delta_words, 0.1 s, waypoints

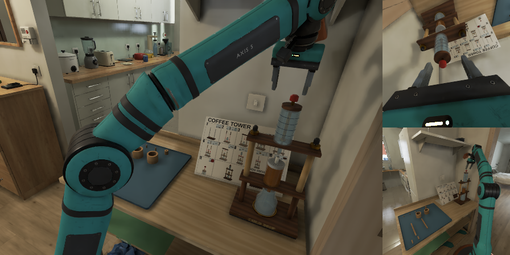R 287 144 574, 18 94 29, -86 0 51, 70. Base. Camera 676, 2 44 90, 100 -4 0

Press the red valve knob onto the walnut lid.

R left 70 up 22 near 27 tipaway 0 B500500500
